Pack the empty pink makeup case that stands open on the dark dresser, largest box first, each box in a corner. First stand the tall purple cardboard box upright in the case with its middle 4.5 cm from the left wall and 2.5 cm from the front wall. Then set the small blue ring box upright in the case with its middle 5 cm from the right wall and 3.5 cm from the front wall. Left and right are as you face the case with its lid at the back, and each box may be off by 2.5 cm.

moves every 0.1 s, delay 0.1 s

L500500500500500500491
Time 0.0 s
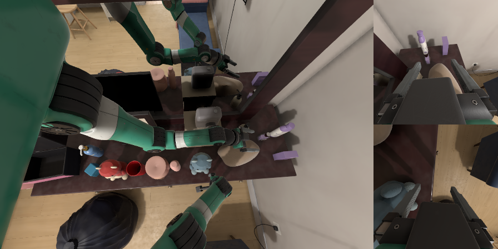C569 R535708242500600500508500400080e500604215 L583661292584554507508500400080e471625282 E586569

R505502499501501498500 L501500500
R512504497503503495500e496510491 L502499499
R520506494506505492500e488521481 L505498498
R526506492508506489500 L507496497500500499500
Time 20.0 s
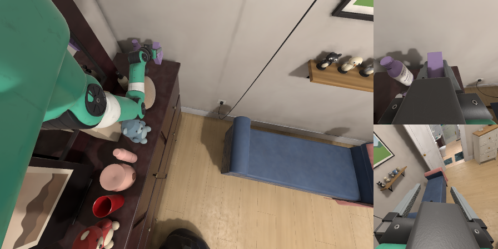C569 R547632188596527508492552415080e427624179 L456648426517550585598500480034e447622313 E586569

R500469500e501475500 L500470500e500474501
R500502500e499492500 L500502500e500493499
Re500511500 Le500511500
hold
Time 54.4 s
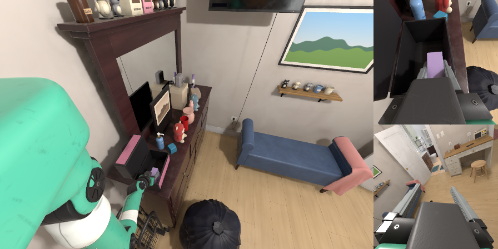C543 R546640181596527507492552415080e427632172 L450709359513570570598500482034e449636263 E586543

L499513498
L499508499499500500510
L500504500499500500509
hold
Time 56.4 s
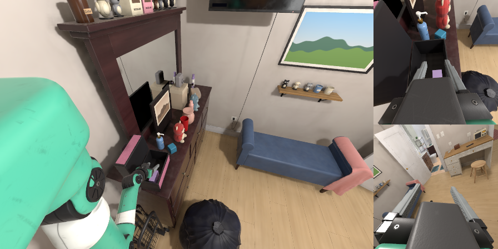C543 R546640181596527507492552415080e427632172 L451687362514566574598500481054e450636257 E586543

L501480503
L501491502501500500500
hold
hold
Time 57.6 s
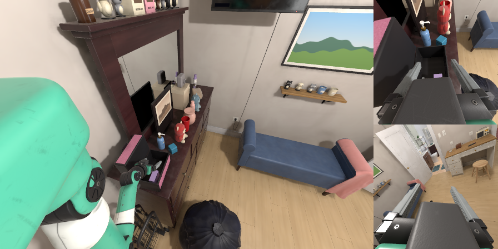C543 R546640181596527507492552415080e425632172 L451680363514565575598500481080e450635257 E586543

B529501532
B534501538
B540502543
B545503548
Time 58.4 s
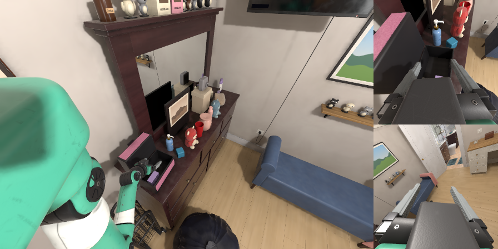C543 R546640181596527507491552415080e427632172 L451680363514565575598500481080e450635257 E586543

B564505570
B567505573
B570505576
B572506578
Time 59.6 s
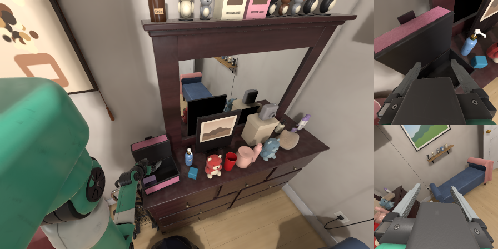C543 R546640181596527507492552415080e421632172 L451680363515565575598500481080e447635257 E586543

B567505573
B565505570
B561505567
B557504563
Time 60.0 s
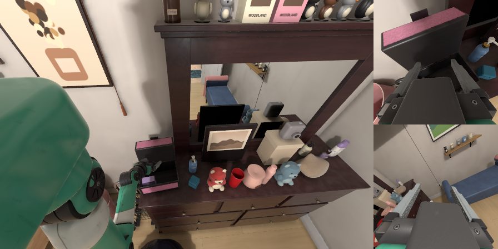C543 R546640181596527507491552415080e427632172 L451680363515565575598500481080e450635257 E586543

B553503558
B549503553
B544502548
B539502543
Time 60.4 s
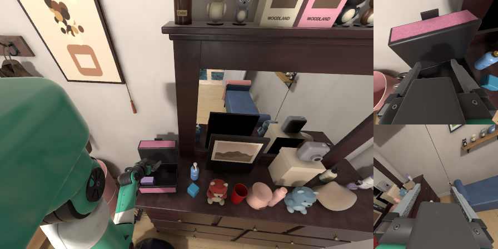C543 R546640181596527507492552415080e423632172 L451680363514564575598500481080e449635256 E586543

L499500500500500500500 B534501537
B529501531
B523501525
B517501518
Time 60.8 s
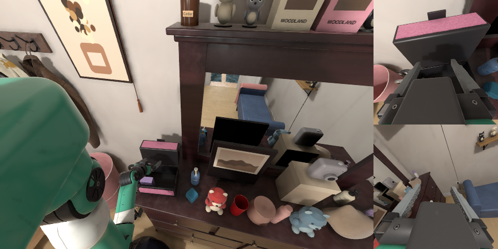C543 R546640181596527507492552415080e425632172 L451680363515564575598500481080e449635257 E586543

B511500512
hold
hold
hold
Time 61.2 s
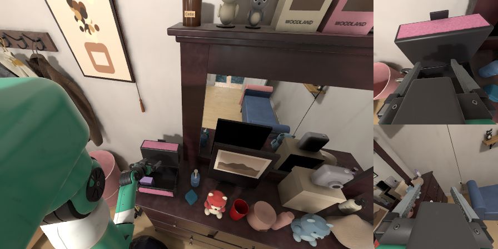C543 R546640181596527507492552415080e427632172 L451680363515564575598500481080e450635257 E586543

hold
hold
L511503497499503500500
L524506494498506500500
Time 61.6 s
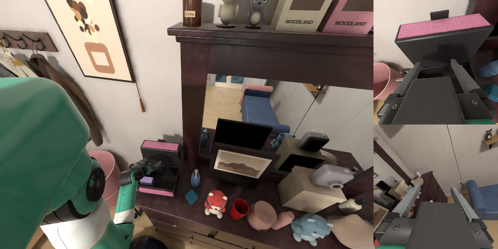C543 R546640181596527507492552415080e427632172 L451680363515564575598500481080e450635257 E586543

L537509490498510500500
L545511486497512501500
L551513481496515501500
L555514477496517501500
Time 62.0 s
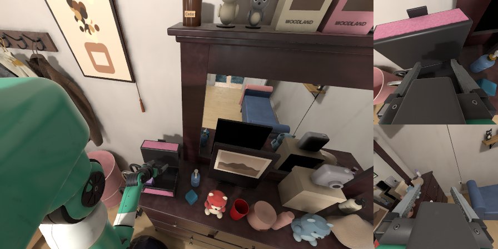C543 R546640181596527507492552415080e427632172 L464683360522567571595500470080e448635256 E586543

L556514473496518501500
L556514469496518501500
L554515464496518502500
L551515461496519502500
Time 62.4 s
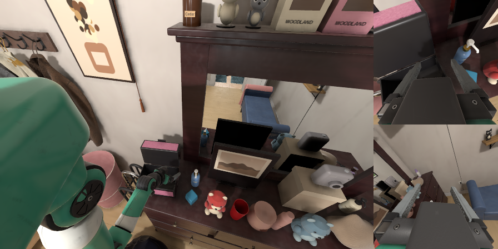C543 R546640181596527507492552415080e427632172 L483688350535571562587500451080e442635255 E586543

L547516458496519502500
L544517456496519503500
L537521457495517504500
L530523462495514505500
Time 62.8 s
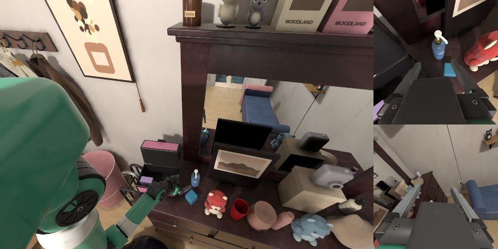C543 R546640181596527507492552415080e427632172 L497693338543574552576501435080e436635257 E586543

L519525472494510505500
L510524483493506506500
L504520491494503505500
L501514496496501504500
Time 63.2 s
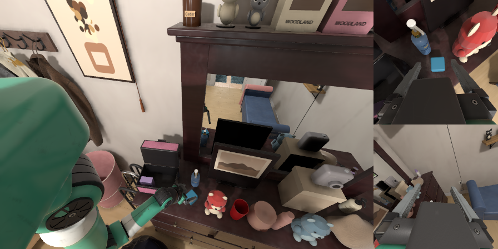C543 R546640181596527507492552415080e427632172 L505702327544581540567501425080e435635262 E586543

L500507498498500502500
hold
hold
hold
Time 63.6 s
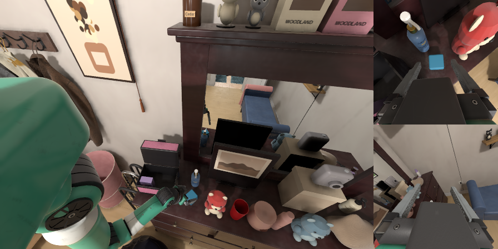C543 R546640181596527507492552415080e427632172 L505705326542583538566500425080e437636263 E586543

hold
L502510501499500501500
L504520503497501502500
L507531505496501504500
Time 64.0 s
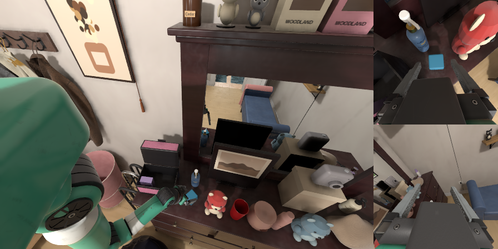C543 R546640181596527507492552415080e427632172 L506707326541583537566500425080e437636264 E586543

L508537506495501505500
L508539506494501507500
L508536506494500507500
L506529505495500506500
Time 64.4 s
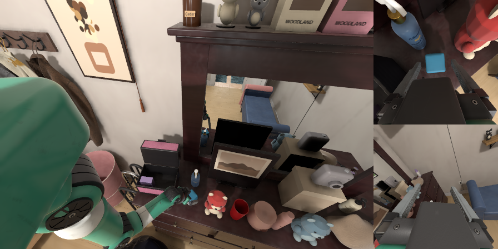C543 R546640181596527507492552415080e427632172 L509720329537588531565500424080e445637271 E586543

L505522504496500505500
L503516503497500504500
L502510502
L501506501
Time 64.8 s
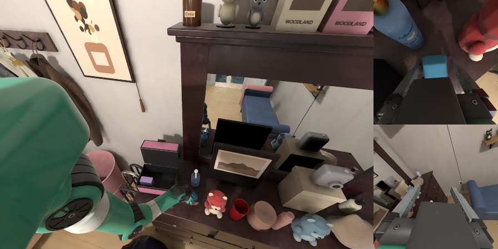C543 R546640181596527507492552415080e427632172 L510727330531591527565500424080e453637279 E586543

hold
hold
hold
hold
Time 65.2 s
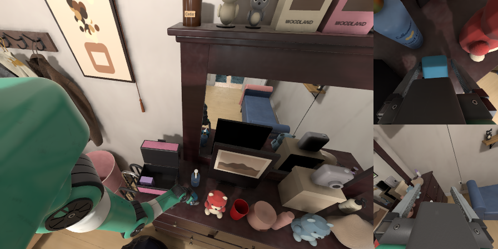C543 R546640181596527507492552415080e427632172 L511728330531591527566500424080e455637280 E586543

L500500500500500500460
L500500500500500500460
L500500500500500500460
hold
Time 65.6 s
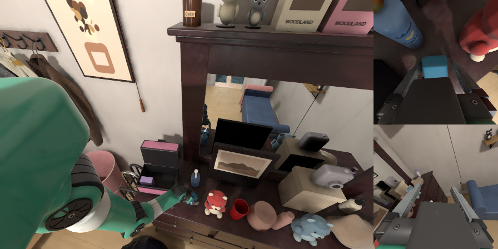C543 R546640181596527507492552415080e427632172 L511728330531591527566500424073e455637280 E586543

L500500500500500500460
L500500500500500500460
L500500500500500500490
L500500500500500500490
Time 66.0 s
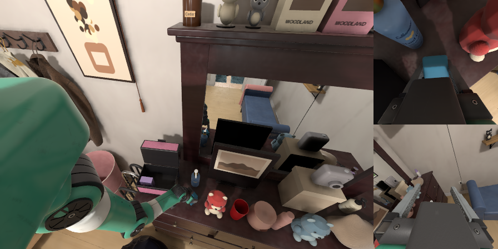C543 R546640181596527507492552415080e427632172 L511728330531591527566500424054e455637280 E586543

L500500500500500500490
hold
hold
hold
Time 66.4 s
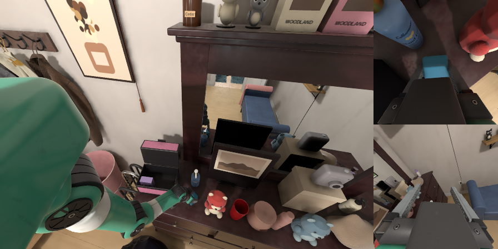C543 R546640181596527507492552415080e427632172 L511728330531591527566500424054e455637280 E586543

hold
L498493499501500499500
L496485497502500497500
L493473495504500495500
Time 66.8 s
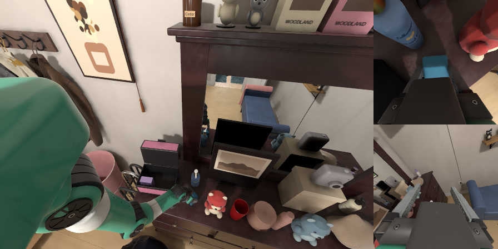C543 R546640181596527507492552415080e427632172 L510727330532591527566500424054e454637280 E586543

L491463493506500493500
L489452491508500491500
L489444490510500489500
L492439494510500488500
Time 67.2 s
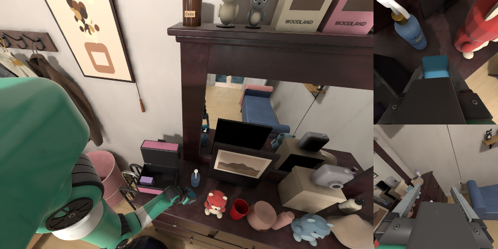C543 R546640181596527507492552415080e427632172 L507714327539586534566500424054e444637270 E586543

L495437500510499489500
L492442510509494490500
L486450518509489492500
L478464524507484493500
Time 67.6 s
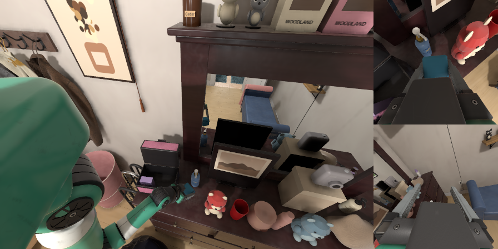C543 R546640181596527507492552415080e427632172 L504693328547576544568500427054e433634259 E586543

L472477528506480495500
L468487529505479496500
L466491528505478497500
L464494527504478497500
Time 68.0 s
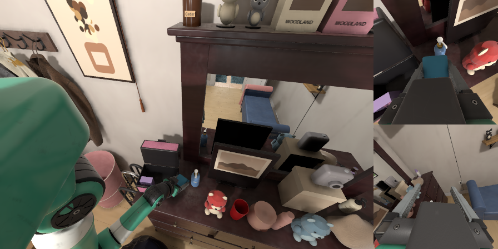C543 R546640181596527507492552415080e427632172 L495685337540570559583500444054e432633254 E586543

L464495526504478496500
L462497524504478496500
L461499522504479497500
L462504519503480498500
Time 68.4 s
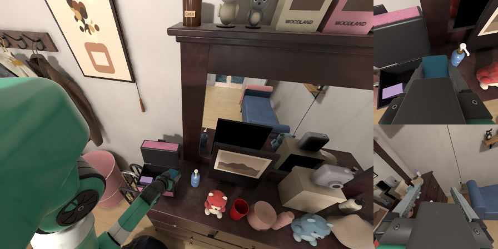C543 R546640181596527507492552415080e427632172 L482683346526565571594498467054e433633251 E586543

L466510516501482500500
L476517510497487502500
L486521505494493503500
L494519501494497503500
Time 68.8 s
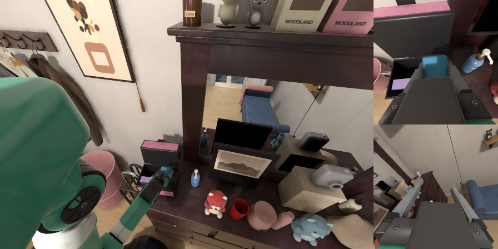C543 R546640181596527507492552415080e427632172 L472687351512565575599498486054e436633251 E586543

L498515499495499503500
L500508499
hold
hold
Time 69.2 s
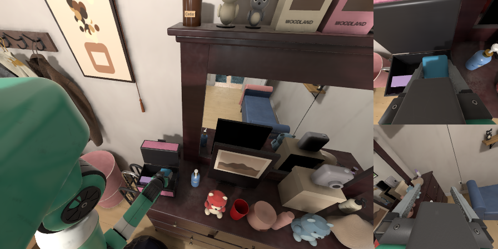C543 R546640181596527507492552415080e427632172 L471692351509569571599500487054e437634254 E586543

hold
hold
L500508499497500500500
L500518498493500501500
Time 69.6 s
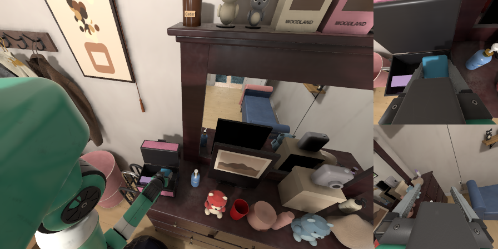C543 R546640181596527507492552415080e427632172 L471692351509570571599500487054e437634254 E586543

L500528497489500501500
L500534496486500502500
L500542495485500502500
L500546494485500502500
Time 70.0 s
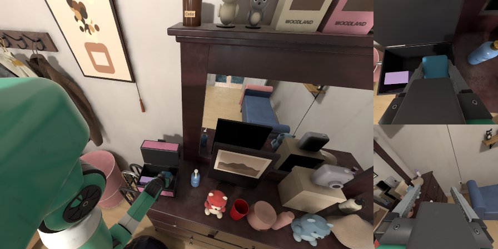C543 R546640181596527507492552415080e427632172 L470702350508578562599500487054e440635258 E586543

L499546494486500502500
L499543494487500502500
L499537494489500501500
L499530495491500501500
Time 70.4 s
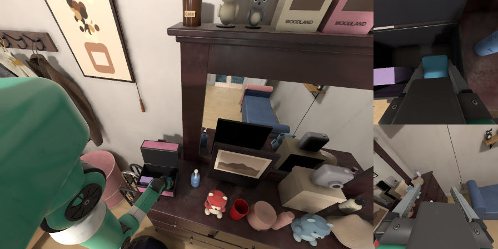C543 R546640181596527507492552415080e427632172 L470718348506588548599500487054e445637267 E586543

L499523496494500501500
L500516497496500501500
L500510498497500500500
L500506499498500500510
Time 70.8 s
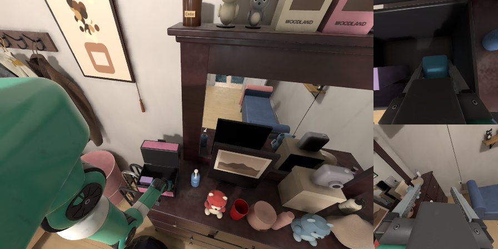C543 R546640181596527507492552415080e427632172 L470726346505591541599500487054e447637273 E586543

L500503500499500500508
hold
hold
hold
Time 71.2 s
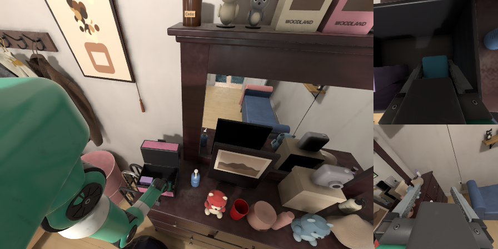C543 R546640181596527507492552415080e427632172 L470727346505591540599500487062e448637274 E586543

hold
L501491501502500500500
L501481502505500499500
L501470504508500499500
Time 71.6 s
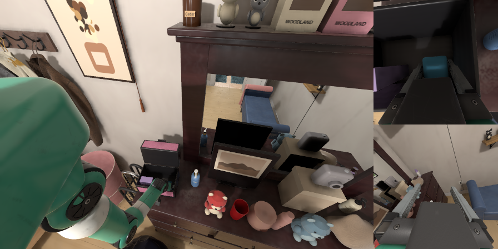C543 R546640181596527507492552415080e427632172 L470725347505591541599500487062e448637273 E586543

L500461505510500499500
L501451507513500498500
L501444507515500498500
L501440508516500498500
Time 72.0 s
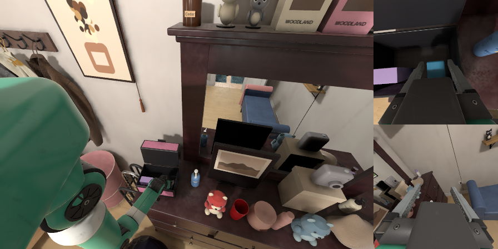C543 R546640181596527507492552415080e427632172 L471711348507585552599500487062e444637265 E586543

L500440507516500498517
L496448499516500496500
L492458490515500495500
L491469485513500495500
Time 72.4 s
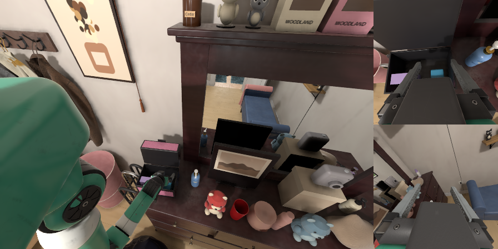C543 R546640181596527507492552415080e427632172 L471693350509575566599499487079e439635256 E586543

L492476486510500495500
L496485491
hold
hold
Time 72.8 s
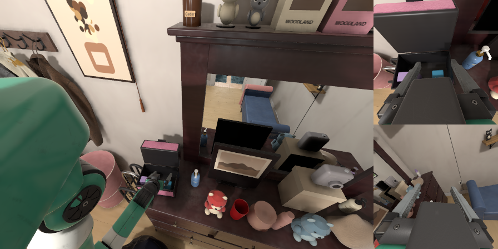C543 R546640181596527507492552415080e427632172 L468684345513566574599495487079e434631245 E586543

L500500500501500500500
hold
hold
hold
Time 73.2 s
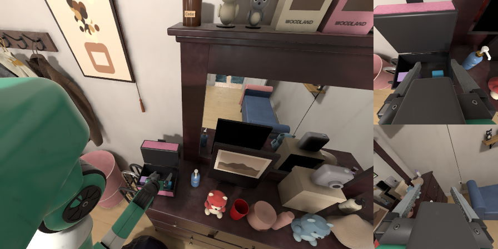C543 R546640181596527507492552415080e427632172 L468684345513565575599495487079e434630245 E586543

hold
hold
hold
hold
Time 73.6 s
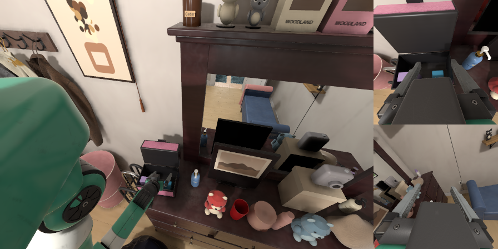C543 R546640181596527507492552415080e427632172 L468684345513565575599495487079e434630245 E586543

hold
hold
hold
hold
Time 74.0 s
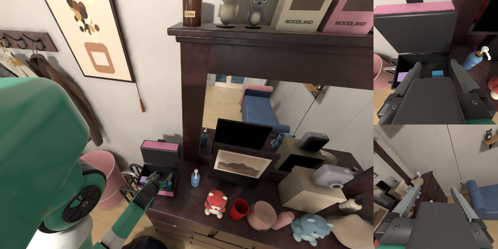C543 R546640181596527507492552415080e427632172 L468684345513565575599495487079e434630245 E586543

hold
hold
hold
hold
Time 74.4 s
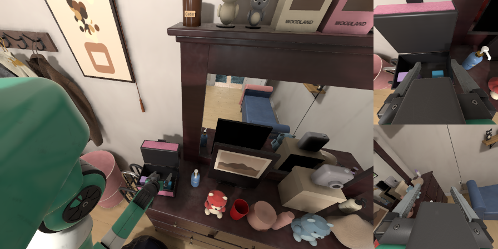C543 R546640181596527507492552415080e427632172 L468684345513565575599495487079e434630245 E586543

done
